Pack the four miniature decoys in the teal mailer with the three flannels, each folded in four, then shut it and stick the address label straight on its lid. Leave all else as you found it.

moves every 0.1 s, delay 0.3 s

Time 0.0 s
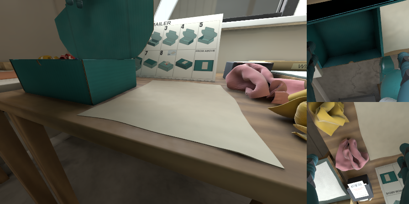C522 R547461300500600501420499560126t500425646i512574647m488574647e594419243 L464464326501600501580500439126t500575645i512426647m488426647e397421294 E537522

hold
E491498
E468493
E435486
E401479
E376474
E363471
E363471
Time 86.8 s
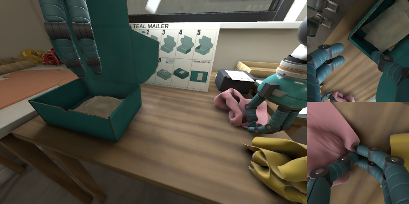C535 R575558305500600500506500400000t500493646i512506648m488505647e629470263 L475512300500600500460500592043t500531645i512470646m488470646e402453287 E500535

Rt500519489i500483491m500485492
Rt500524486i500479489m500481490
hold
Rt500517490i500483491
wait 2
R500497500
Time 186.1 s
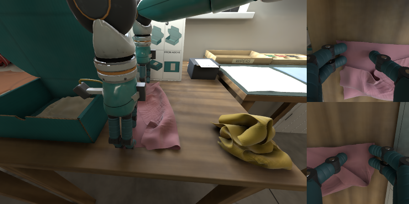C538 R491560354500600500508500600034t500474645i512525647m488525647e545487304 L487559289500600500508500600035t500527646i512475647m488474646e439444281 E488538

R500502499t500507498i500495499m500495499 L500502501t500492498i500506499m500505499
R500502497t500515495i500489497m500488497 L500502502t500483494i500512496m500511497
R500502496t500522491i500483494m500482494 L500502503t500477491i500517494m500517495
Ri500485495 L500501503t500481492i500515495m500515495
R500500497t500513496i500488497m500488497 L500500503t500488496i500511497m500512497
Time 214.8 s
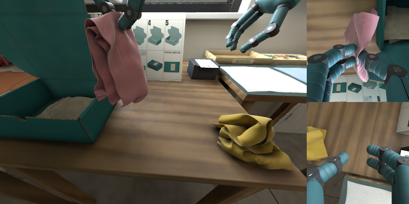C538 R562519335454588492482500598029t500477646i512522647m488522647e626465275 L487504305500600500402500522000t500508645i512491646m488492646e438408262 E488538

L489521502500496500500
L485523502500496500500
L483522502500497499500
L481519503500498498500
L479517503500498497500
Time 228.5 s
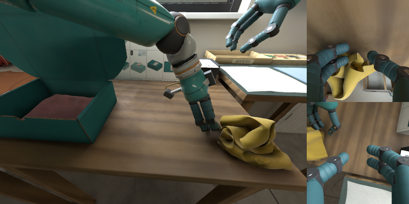C538 R562519335454588492482500598029t500477646i512522647m488522647e626465275 L540558298553582478538500592031t500524645i512477647m488477647e446485281 E488538

Li500495501
Li500497501
hold
Lt500497500i500502500m500503500
L500501499501503501500i500505500
L500501500502507502500i500505500
L500501502503511504500i500501500m500501500
L500501504503513505500t500496499i500503499m500503499
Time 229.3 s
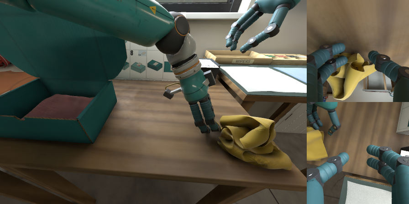C538 R562519335454588492482500598029t500477646i512522647m488522647e626465275 L540558298553582478539500592033t500525645i512472647m488476647e445485281 E488538

L500501504503514505500t500501500i500504500m500500499
L501500503504515505500t500501500i500505500m500499500
L501500502504515505500m500499500
L501500502504514505500t500497500i500504500m500503501
L502500502504514504500t500497500i500502500m500501500
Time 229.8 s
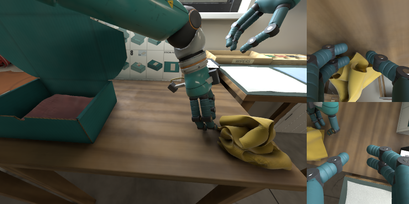C538 R562519335454588492482500598029t500477646i512522647m488522647e626465275 L540558299541587471558500582027t500522645i512476646m488479646e453484281 E488538

L503500501505514504500t500490497i500506498m500507498
L503499501505514504500t500483494i500513496m500513496
L503499501506514504500t500482493i500514495m500514495
L503500499506514504500t500489496i500510497m500509497
L502500497505512504500t500512505i500492503m500493503
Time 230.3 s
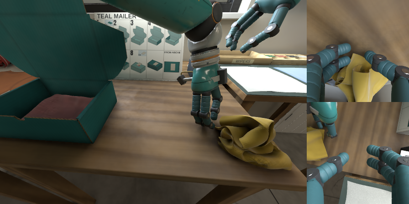C538 R562519335454588492482500598029t500477646i512522647m488522647e626465275 L541558300525592470577499563018t500517644i512482646m488482645e464482280 E488538

L501501495503508503500
L501500493502504502500
L500500494
L500500496
hold
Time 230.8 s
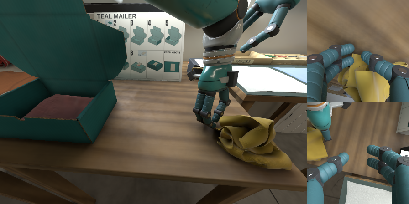C538 R562519335454588492482500598029t500477646i512522647m488522647e626465275 L542558298514596474589500546014t500516645i512485646m488485646e472480278 E488538

hold
hold
L500498500
L500496500
L501494500
L502492500
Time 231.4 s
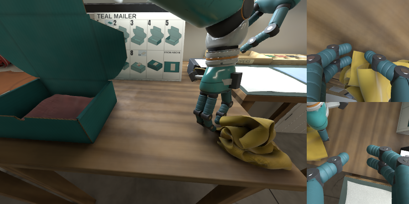C538 R562519335454588492482500598029t500477646i512522647m488522647e626465275 L542558297513596474589500546020t500519646i512482646m488483646e471479278 E488538

L503493500
L503494499
L503496498
L502497499
hold
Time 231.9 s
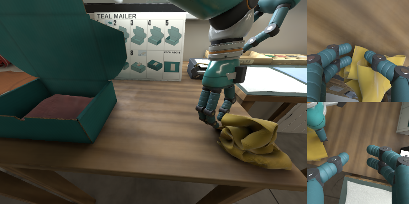C538 R562519335454588492482500598029t500477646i512522647m488522647e626465275 L543555297513596474589500546020t500519646i512482646m488483646e471477278 E488538

L501500500
hold
hold
Lt500497500i500502500m500502500
Lt500495500i500504500m500504500
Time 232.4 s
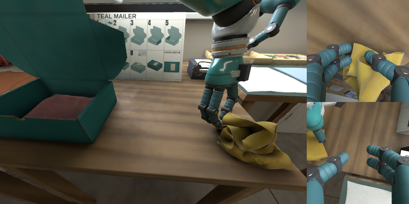C538 R562519335454588492482500598029t500477646i512522647m488522647e626465275 L543554296513596474589500546020t500519646i512482646m488483646e472476278 E488538

Lt500495500
Lt500495500i500504500m500504500
Lt500495500i500504500m500504500
Lt500495500i500504500m500504500
Lt500495500i500504500m500504500
Lt500495500i500505500m500504500
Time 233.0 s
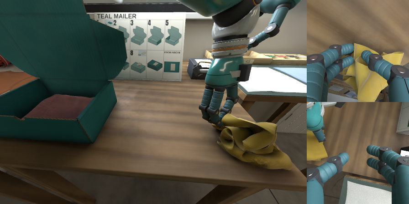C538 R562519335454588492482500598029t500477646i512522647m488522647e626465275 L543554296513596474589500546010t500513646i512486646m488487646e472476278 E488538

Lt500495500m500504500
Lt500495500i500505500m500505500
Lt500495500i500505500m500505500
Lt500496500i500505500m500505500
Li500505500m500505500
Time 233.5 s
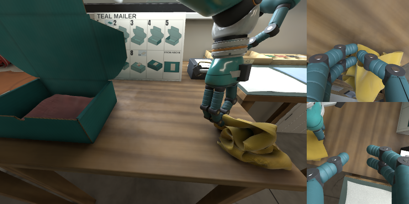C538 R562519335454588492482500598029t500477646i512522647m488522647e626465275 L543554296513596474589500546000t500506646i512492646m488492646e472476278 E488538

Lt500496498i500503499m500503499
Lt500487494i500509496m500509496
Lt500479488i500515492m500516492
Lt500476485i500518490m500518490
Lt500478486
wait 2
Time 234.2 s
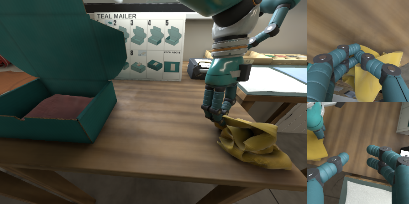C538 R562519335454588492482500598029t500477646i512522647m488522647e626465275 L543554296513596474589500546000t500501645i512496647m488496647e472476278 E488538

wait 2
L502500501t500483489i500515492m500514492
L505500502t500492495i500508496m500507496
L506500503t500510500i500493500m500492500
L505500504t500508501i500497500m500496500
L504500503t500514501i500489501m500489501
L503501503t500513501i500489501m500489501
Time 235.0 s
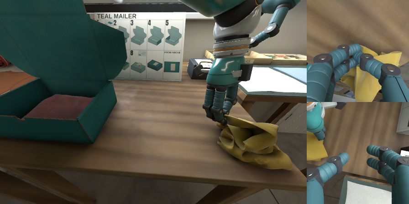C538 R562519335454588492482500598029t500477646i512522647m488522647e626465275 L545554297513596474589500546000t500501645i512497646m488497646e474477278 E488538

L502504502
L500507501t500505500
L500509500
L500509500
hold
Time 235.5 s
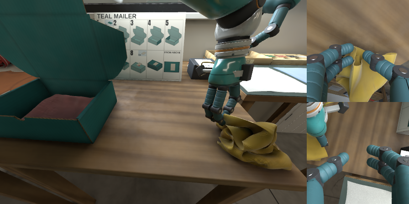C538 R562519335454588492482500598029t500477646i512522647m488522647e626465275 L546555298513596474589500546015t500517645i512484647m488485647e477478276 E488538

L500502500
hold
hold
L498499500t500503500i500497500m500497500
L497499500t500504500i500496500m500496500
L497497501t500506500i500494500m500494500
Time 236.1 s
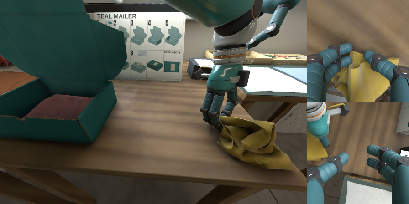C538 R562519335454588492482500598029t500477646i512522647m488522647e626465275 L546558298513596474589500546018t500518645i512483647m488483647e478480275 E488538

L497496501
L497492501
L498490500
L500488498
L502489495
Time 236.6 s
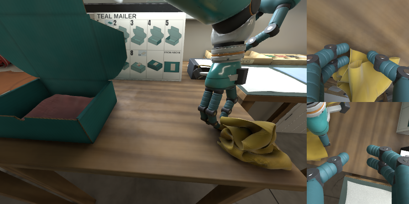C538 R562519335454588492482500598029t500477646i512522647m488522647e626465275 L545557299513596474589500546029t500524645i512478647m488478647e476479276 E488538

L503493493
L504497491
L503500492
L503502494
L502503496
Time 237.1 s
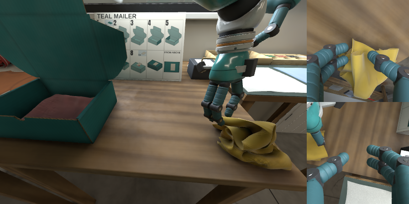C538 R562519335454588492482500598029t500477646i512522647m488522647e626465275 L545552296513596474589500546030t500524645i512477647m488477647e474476278 E488538

hold
L500500500
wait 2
L499501500t500499500i500502500m500502500
L499502499t500493498i500506498m500506498
L498502499t500495500i500506500m500505500
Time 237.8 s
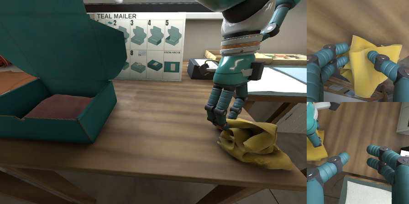C538 R562519335454588492482500598029t500477646i512522647m488522647e626465275 L546552294513596474589500546030t500524645i512477647m488477647e474476278 E488538

Lm500505500
L499500500t500499500i500501500m500501500
Lt500489496i500509497m500509497
Lt500482493i500514495m500514495
Lt500485494i500511496m500511496
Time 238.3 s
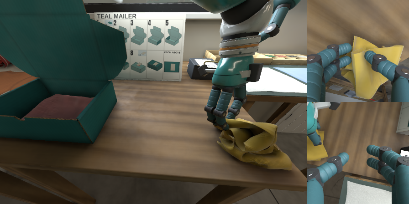C538 R562519335454588492482500598029t500477646i512522647m488522647e626465275 L546553294513596474589500546020t500519645i512482647m488482646e473476278 E488538

Lt500492497i500507498m500507498
Lt500491496i500508497m500509497
Li500508498m500510497
Lt500490496
Lt500490496i500507498m500511496
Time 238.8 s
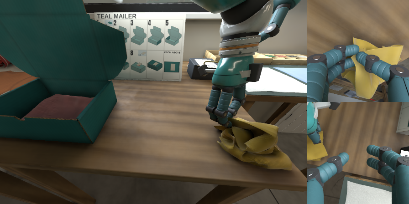C538 R562519335454588492482500598029t500477646i512522647m488522647e626465275 L546553294513596474589500546000t500505640i512494642m488492643e473476278 E488538

hold
Lt500489495i500508497m500512495
L500499500m500513495
L498493500t500488494
L496483501i500508496m500514494
L493473502501498500500
L491466502502496501500i500509496m500514494e485470507
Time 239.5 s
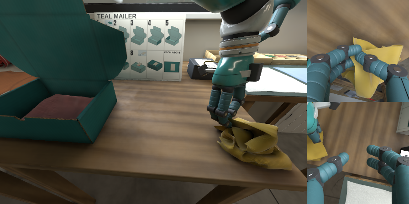C538 R562519335454588492482500598029t500477646i512522647m488522647e626465275 L546552294513596474589500546000t500504641i512498643m488492645e473476278 E488538

L487464503504493503500
L485464503506490505500
L484466503507488506500t500487494m500514494
L484468503507487506500t500487493
L484469503507487506500m500515493
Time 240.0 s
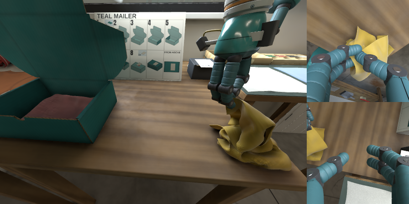C538 R562519335454588492482500598029t500477646i512522647m488522647e626465275 L541537295512597480585500553000t500504641i512498643m488493645e466463281 E488538

L484469504506487506500t500486492i500509495
L483467505506486506500
L483467505505486505500
L483465505503486503500t500487493
L483465506502487502500
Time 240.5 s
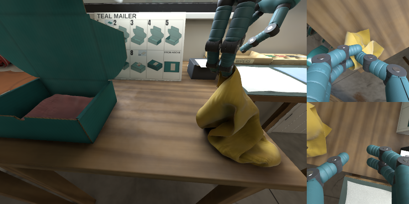C538 R562519335454588492482500598029t500477646i512522647m488522647e626465275 L532519297504600495570501572000t500503642i512498643m488492645e460445280 E488538

L482464508501486501500
L483464507500486501500
L483464507500486501500
L483464507500487500500
L484464508500487500500
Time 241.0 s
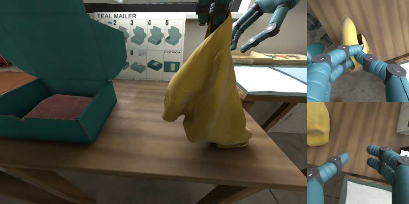C538 R562519335454588492482500598029t500477646i512522647m488522647e626465275 L522500301500600500549500587000t500503642i512498643m488492646e453431277 E488538

L485464508500487500500
L487463507500488500500
L489462506500488500500
L492464505500490500500
L494467505499491500500
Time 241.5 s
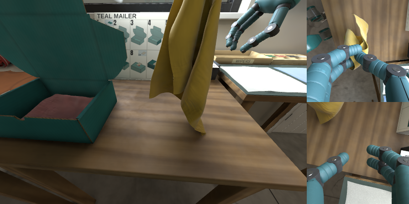C538 R562519335454588492482500598029t500477646i512522647m488522647e626465275 L514481304500600500526500597000t500503642i512498643m488492646e446422273 E488538

L495474504500493501500i500510495
L497482503500495501500
L498491501
hold
hold
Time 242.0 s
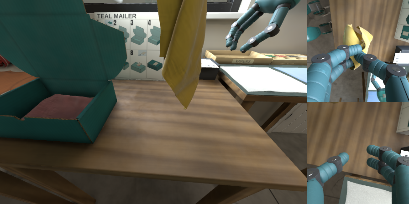C538 R562519335454588492482500598029t500477646i512522647m488522647e626465275 L510464307500600500510500600000t500503642i512498643m488492645e446415268 E488538

hold
hold
hold
hold
hold
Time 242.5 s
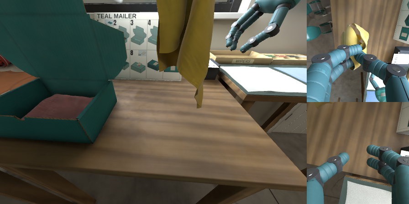C538 R562519335454588492482500598029t500477646i512522647m488522647e626465275 L509462307500600500508500600000t500503642i512498644m488492645e447414268 E488538

hold
hold
hold
hold
hold
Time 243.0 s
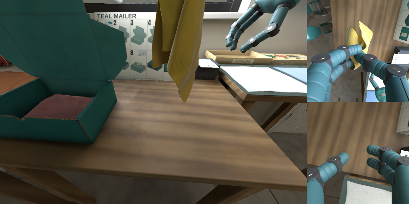C538 R562519335454588492482500598029t500477646i512522647m488522647e626465275 L509462307500600500508500600000t500503642i512498644m488492645e447414268 E488538

hold
hold
hold
hold
hold
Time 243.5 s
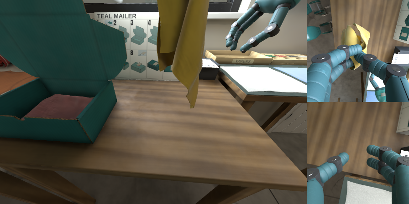C538 R562519335454588492482500598029t500477646i512522647m488522647e626465275 L509463307500600500508500600000t500503642i512498644m488492645e447414268 E488538

hold
hold
hold
hold
hold
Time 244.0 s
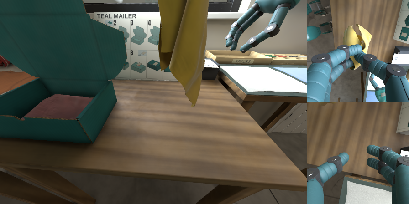C538 R562519335454588492482500598029t500477646i512522647m488522647e626465275 L509463307500600500508500600000t500503642i512498644m488492645e447414268 E488538

hold
hold
hold
hold
hold
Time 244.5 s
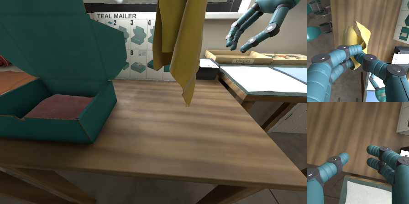C538 R562519335454588492482500598029t500477646i512522647m488522647e626465275 L509463307500600500508500600000t500503642i512498644m488492645e447414268 E488538

hold
hold
hold
hold
hold
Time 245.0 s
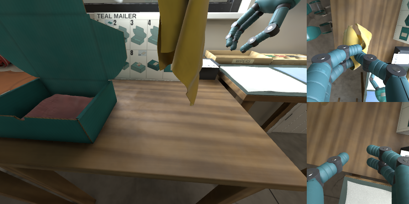C538 R562519335454588492482500598029t500477646i512522647m488522647e626465275 L509463307500600500508500600000t500503642i512498644m488492645e447414268 E488538

hold
hold
hold
hold
hold
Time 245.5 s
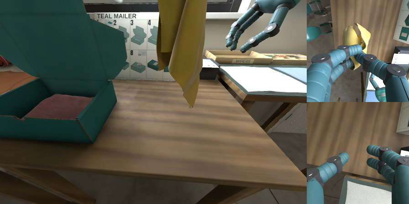C538 R562519335454588492482500598029t500477646i512522647m488522647e626465275 L509463307500600500508500600000t500503642i512498644m488492645e447414268 E488538

hold
hold
hold
hold
hold
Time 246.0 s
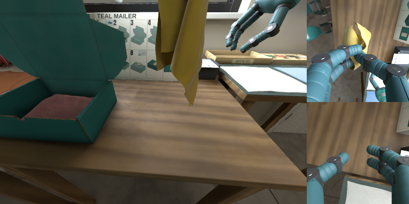C538 R562519335454588492482500598029t500477646i512522647m488522647e626465275 L509463307500600500508500600000t500503642i512498644m488492645e447414268 E488538

hold
hold
hold
hold
hold
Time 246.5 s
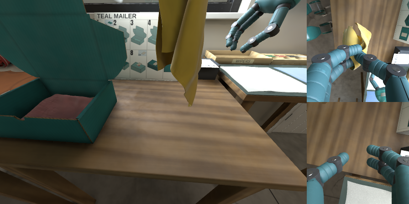C538 R562519335454588492482500598029t500477646i512522647m488522647e626465275 L509463307500600500508500600000t500503642i512498644m488492645e447414268 E488538

hold
hold
hold
hold
hold
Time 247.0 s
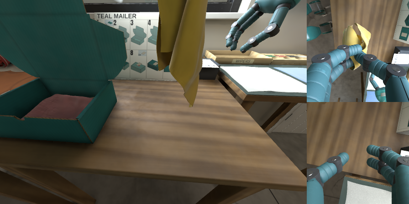C538 R562519335454588492482500598029t500477646i512522647m488522647e626465275 L509463307500600500508500600000t500503642i512498644m488492645e447414268 E488538

hold
hold
hold
R497500499499498502500t500502500i500498500m500498500 L500500501500502500500
R495499499498497503500t500504498i500497499m500497499 L500500501500504500500
R492499498497495505500t500502500i500499500m500499500 L500500500500508500500
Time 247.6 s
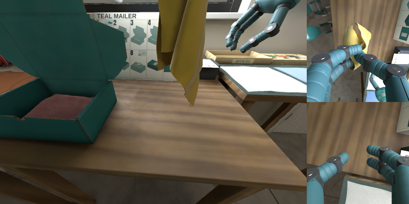C538 R562519335454588492482500598029t500477646i512522647m488522647e626465275 L509463307500600500508500600000t500503642i512498644m488492645e447414268 E488538

R489498498497494506500i500499500m500499500 L500500500500512500500e498499498
R488499497497493506500 L500500500500517500500
R489498497497493506500 L500500500500520500500
R489498497497494507500 L500500500500524500500
R489498498497494506500 L500500500500528500500
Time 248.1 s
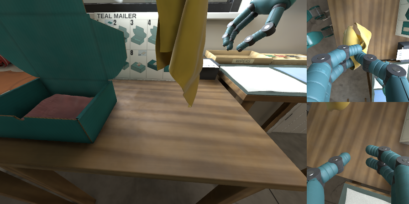C538 R558518333448584484474503597025t500479646i512520647m488520647e625467277 L509463307500600500523500597000t500503642i512498643m488492646e447414268 E488538

R489499497496493506500 L500500500499532500500
R488499497496493506500 L500500500499534500500
R488499497497494506500 L500500500500537500500
R488498497497494506500 L500500500500539500500
R489498497496493507500 L500500499500541500500
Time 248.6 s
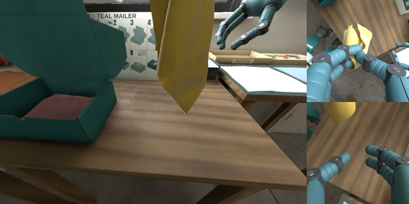C538 R552517332442576472462505592024t500479646i512520647m488520647e621472281 L509462307500600500567500574000t500503642i512498643m488492646e446417270 E488538

R489499498496493507500e490506509 L500501500499542500500
R488499498497494506500 L501500500499543500500
R488499497497494506500 L500500500499544500500
R489499497497493506500 L500499500500543500500e499503502
R489499497496493506500 L500500500500543500500
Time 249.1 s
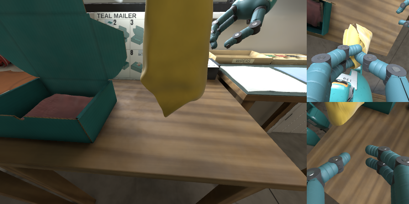C538 R545516330437567460450505587024t500479646i512520647m488520647e616476286 L509462307500600500600500509000t500503642i512498643m488492646e445421272 E488538

R488498497496494506500 L500500500500542500500
R488499497497494506500 L500501500499540500500e499499499
R488499498497493507500 L500500500499538500500
R489499497496493506500 L500499500500536500500
R489500497496494506500 L500501500500533500500e499502501
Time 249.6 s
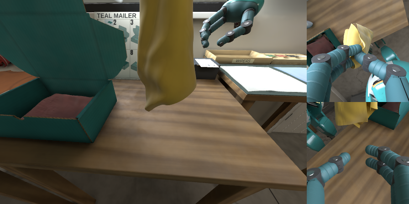C538 R539515328436557448440505580024t500479646i512520647m488520647e610481291 L510462307500600500576500435000t500503642i512498643m488492646e445424274 E488538

R488498498497494506500 L500500500500530500500e499494496
R489498497497494506500 L500499500500527500500
R491498497498495505500 L500499500499523500500
R493502498498496504500 L500502501499518500500
R495500500499497502500 L500500500500514500500
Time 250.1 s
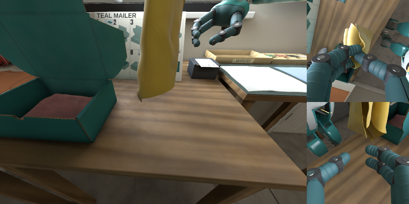C538 R533514326437546437430502572024t500479646i512520647m488520647e602485295 L510462307500600501525501403000t500503642i512498643m488492646e445423274 E488538

R497499500499498501500 L500499499500510500500
L500500500500506500500
L500500500500503500500
L500500500
L500500500
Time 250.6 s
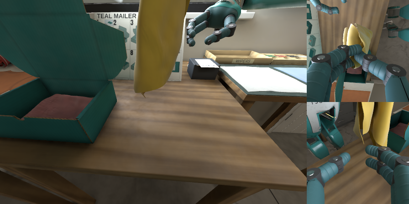C538 R530514325438541432426500567024t500479646i512520647m488520647e597487297 L509462307500600500497500400000t500503642i512498643m488492646e445424274 E488538

hold
hold
hold
hold
hold
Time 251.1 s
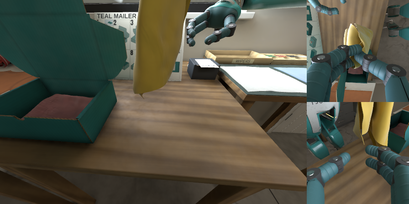C538 R530514325438541432426500567024t500479646i512520647m488520647e597487297 L509462307500600500495500400000t500503642i512498643m488492646e446424274 E488538

hold
hold
hold
hold
hold
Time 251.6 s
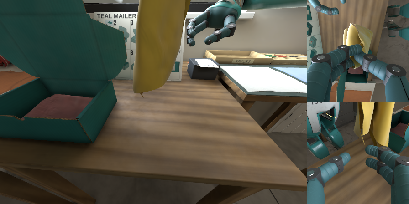C538 R530514325438541432426500567024t500479646i512520647m488520647e597487297 L509462307500600500496500400000t500503642i512498643m488492646e446424274 E488538

hold
R499502497500501501500t500501500
R497504495499502501500t500505498i500497499m500497499
R496506493498503502500t500502500i500498500m500498500
R494507492498503502500t500504499i500497500
R494509491498503502500t500499500i500500501
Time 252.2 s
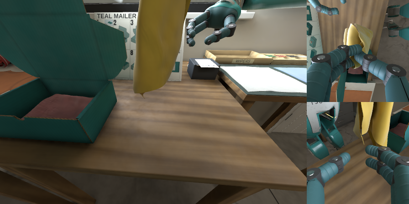C538 R530514325438540433427500568024t500479646i512520647m488520647e597488297 L509462307500600500496500400000t500503642i512498643m488492646e446424274 E488538

R494508491497503503500t500499500
R494508491497504503500
R493508491498503502500
R493508491498503502500i500500499
R493507491498503502500
